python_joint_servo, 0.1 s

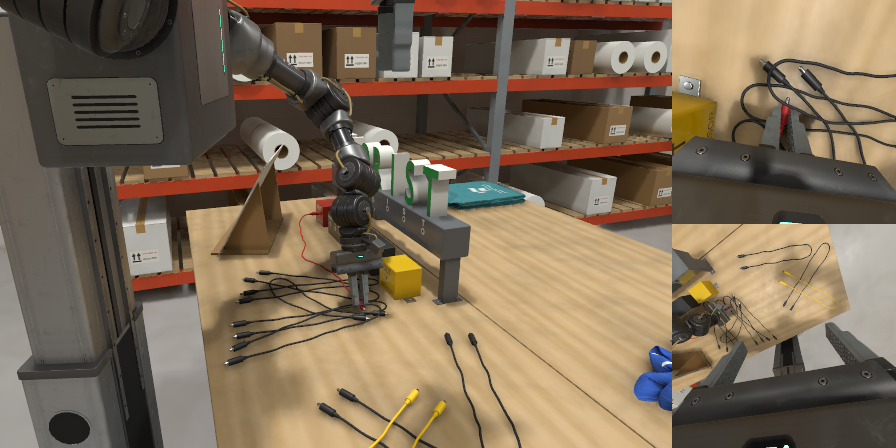R joints 152 7 -126 123 -34 39 -154, 380 -76 534, 0 0 -100, 0 -100 0, 110. L joints 58 43 -115 101 -32 -25 62, 373 245 16, 7 -23 -97, -95 -30 0, 11. Torso joints 918. Base. Camera 270 -728 530, 5 95 -32, 100 -5 -1
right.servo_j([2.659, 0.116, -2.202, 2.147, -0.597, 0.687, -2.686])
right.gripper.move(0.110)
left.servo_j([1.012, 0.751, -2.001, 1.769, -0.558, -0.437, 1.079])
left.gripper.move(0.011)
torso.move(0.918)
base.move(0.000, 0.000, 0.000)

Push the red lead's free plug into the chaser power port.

left.servo_j([1.028, 0.778, -1.998, 1.804, -0.573, -0.439, 1.084])
left.gripper.move(0.000)
